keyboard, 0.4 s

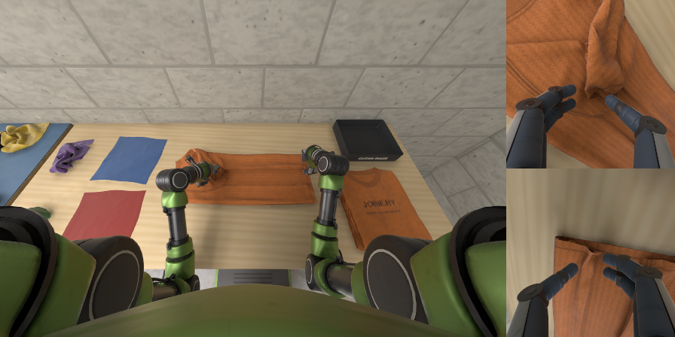R 247 665 436, 0 96 29, 25 28 -93, 35, tips 0 -27 146, 12 26 147, -12 25 147. L -195 657 369, 0 93 37, 79 -22 57, 42, tips 0 30 146, 12 -29 147, -12 -29 147. Base. Head 0 58. Camera 721, 0 85 53, 100 0 0

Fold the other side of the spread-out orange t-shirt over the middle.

R> a10 r29 s13 k3 q2 l1 L> d1 r24 s8 k1 z2 middle 0 -1 0
